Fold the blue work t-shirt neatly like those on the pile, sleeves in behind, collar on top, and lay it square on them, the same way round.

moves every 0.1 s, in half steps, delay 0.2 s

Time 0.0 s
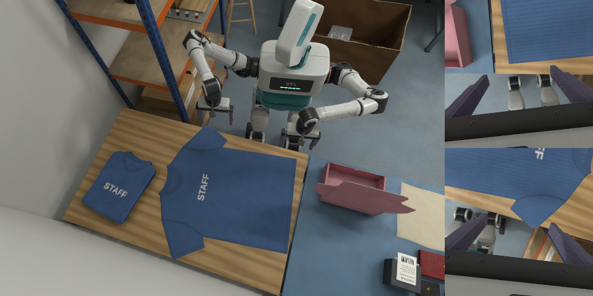C566 R475781409500600500401500515128e453725480 L568796382500600500401500515128e639739403

hold
R500496500 L500496500
R500486500e500486500 L500486500e500486500
R500472500e500470500 L500472500e500470500
R500460500e500460500 L500460500e500460500
R500452500e502458499 L500452500e498458501
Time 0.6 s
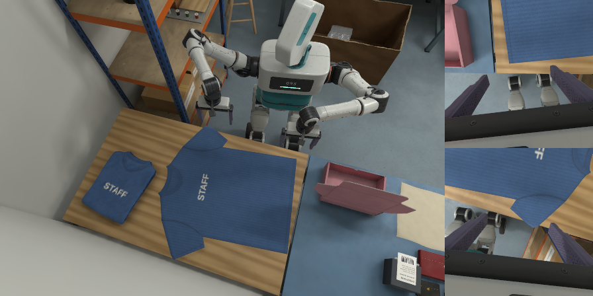C566 R475779409500600500401500515128e453724480 L568794381500600500401500515128e639738403

R500450500e502458499 L500450500e498456501
R500456500e502458499 L500456500e500458500
R500460500e500458500 L500460500e500460500
R500458500e500458500 L500460500e500460500
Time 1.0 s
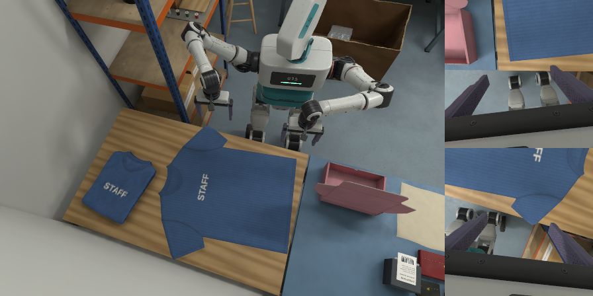C566 R475769409500600500401500515128e454715480 L568783381500600500401500515128e639729404

R500458500e500458500 L500458500e500458500
R500462500e500458500 L500460500e500458500
R500462500e500460500 L500460500e500458500
R500460500e500460500 L500460500e500460500
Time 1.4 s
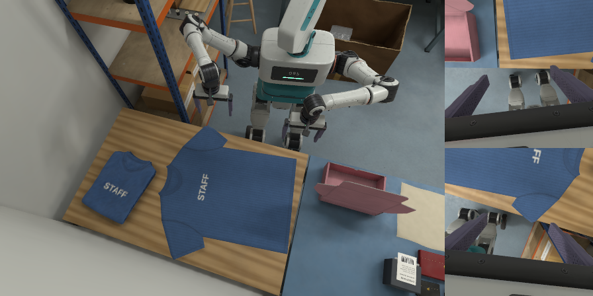C566 R475759409500600500401500515128e454705480 L568774381500600500401500515128e639720404

R500460500e500460500 L500460500e500460500
R500460500e500460500 L500462500e500460500
R500466500e498462501 L500468500e502462499
R500478500e496468500 L500478500e502470496
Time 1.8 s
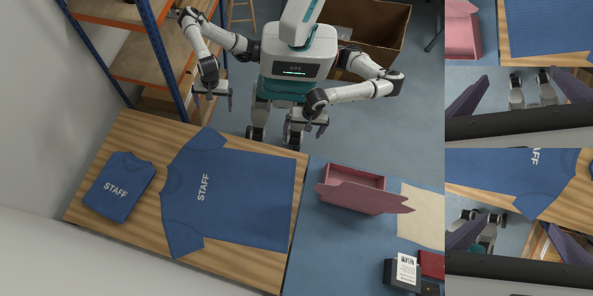C566 R475750409500600500401500515128e454696480 L568765381500600500401500515128e639710404

R500492500 L500490500
hold
hold
hold
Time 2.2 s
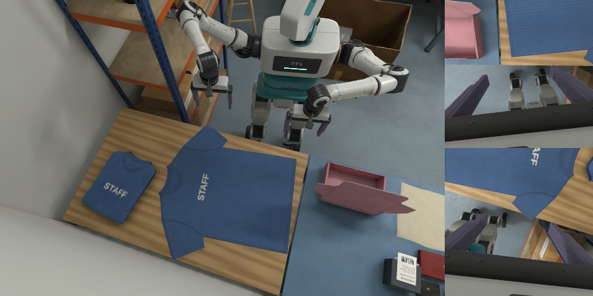C566 R475747409500600500401500515128e453690480 L568761382500600500401500515128e639704403

hold
R506502499500506500500 L509504504500494500500
R512508497500512500500 L518508506500486500500
R516510499500514500500 L523510507500482500500
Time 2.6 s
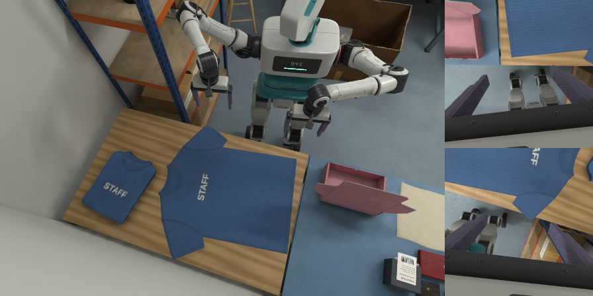C566 R475747409500600500401500515128e453690480 L568761382500600500401500514128e639704403

R518512498500514500500 L526512507500478500500
R518512496500516500500 L530514510500476500500
R520514497500520500500 L532514510500476500500
R521516496500522500500e502500492 L534516509500474500500
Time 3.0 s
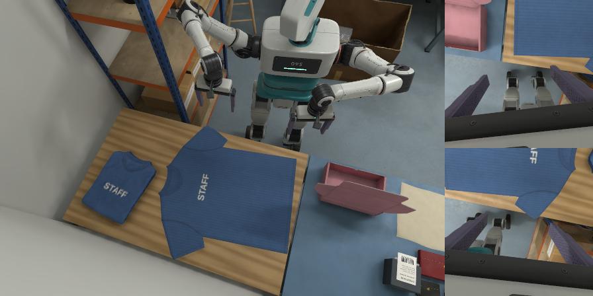C566 R479749409500600500403500526128e455689480 L573764383500600500400500499128e644705404

R523516495500522500500e496508486 L535516511502472499500
R526516496500522500500e499504487 L535516511502472499500
R526516496499522498500e500502488 L538518512500470500500
R526518496499524498500e499504487 L541518512500468500500
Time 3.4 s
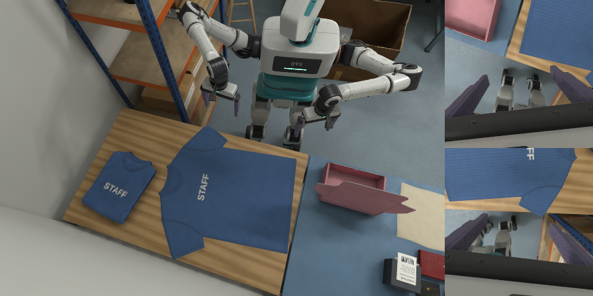C566 R484753408500600500409500542128e455688477 L581767386500600500402500478128e652706406

R527520495500524500500e502502485 L541518512500468500500
R527520495500524500500e503502482 L541520512500468500500
R528518496500526500500e500504481 L543520513502466499500
R528518496500526500500e504500483 L543518513502466499500
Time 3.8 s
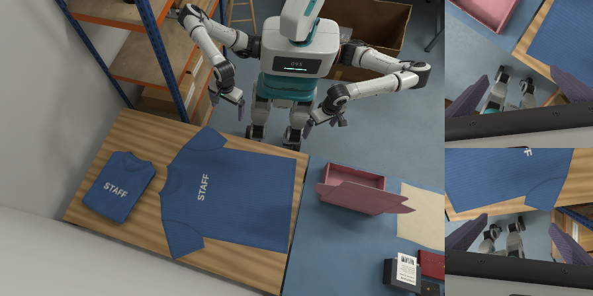C566 R490757407500600500418500558128e456689474 L590772388500600499411499455128e661706409

R528520496499526498500e504502483 L542520514500468500500
R528520496499526498500e500506481 L542520514500468500500
R527520495500526500500e500510477 L542520511502466499500
R527520495500524500500e500510474 L542520511502466499500
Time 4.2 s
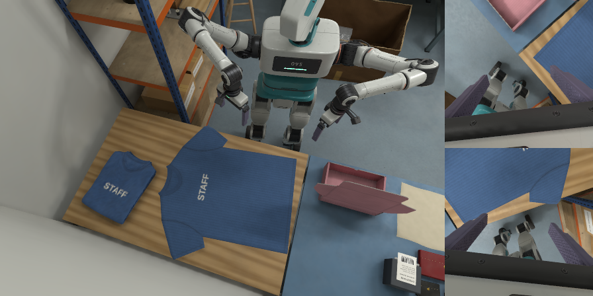C566 R496761406500600500432500573128e457689470 L599776391500600499425499434128e670708413

R527518495500524500500e500510477 L541520512500468500500
R527518495499524498500e500512477 L539518513500470500500
R526518496499524498500e500512477 L539518513500470500500
R524518497500522500500e500512477 L537516510500470500500
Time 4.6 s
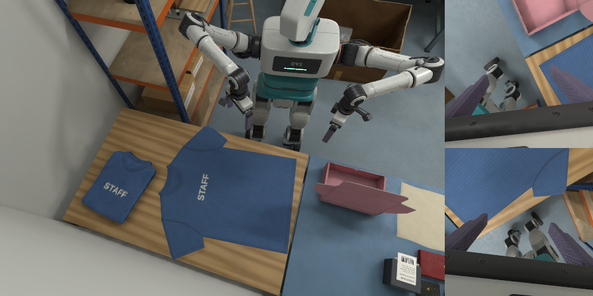C566 R502765405500600500447500585128e457691465 L608781394500600500444500417128e679711418

R524516497500522500500e506506480 L535516511502472499500
R523516495500520500500e504506481 L534516509502474499500
R521514496500518500500e502510480 L532516510500474500500
R520514497500518500500e500510481 L530514510500476500500
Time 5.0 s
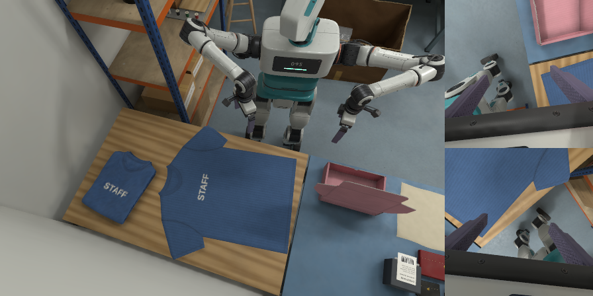C566 R507769404499600500461500592128e458693460 L616784396500600500462500407128e686715424

R518512498499516498500e502508485 L527512509501480497500
R515510498499514498500e501506487 L523510507501482497500
R512510497500512500500e501506487 L519510507500484500500
R508506497 L512506504
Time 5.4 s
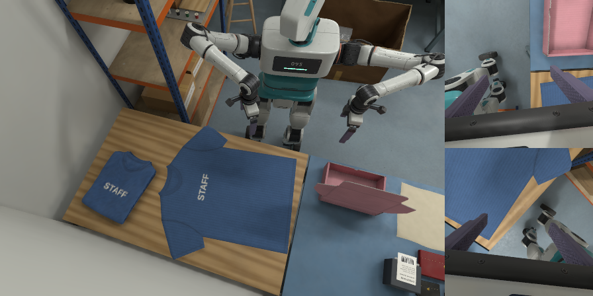C566 R512772403500600500476500597128e458694456 L623787399500600500481500402128e691719429

R504502500500502500500 L504502500500498500500
R500500500
hold
hold
